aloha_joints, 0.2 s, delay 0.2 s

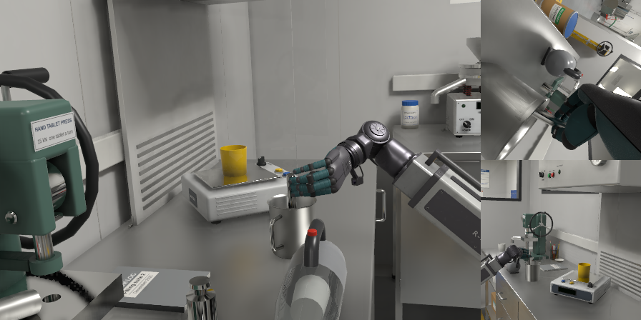R joints 63 127 34 67 -85 -139, 453 -366 1009, 85 -48 -22, 45 88 -15, 12, tips 14 32 122, 20 59 122, 4 61 123, -12 62 120, -28 58 107. Torso joints 277. Camera 1062 494 1315, -48 -85 -22, -86 50 -6
[1.098, 2.211, 0.034, 1.162, -1.486, -2.431, 0.13, 0.014, 0.032, 0.122, 0.020, 0.059, 0.122, 0.004, 0.061, 0.123, -0.012, 0.062, 0.120, -0.028, 0.058, 0.107, 0.277]

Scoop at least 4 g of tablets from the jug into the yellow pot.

[1.094, 2.211, 0.033, 1.163, -1.482, -2.426, 0.00, 0.019, 0.054, 0.113, 0.020, 0.052, 0.120, 0.004, 0.052, 0.119, -0.013, 0.057, 0.118, -0.028, 0.058, 0.107, 0.277]
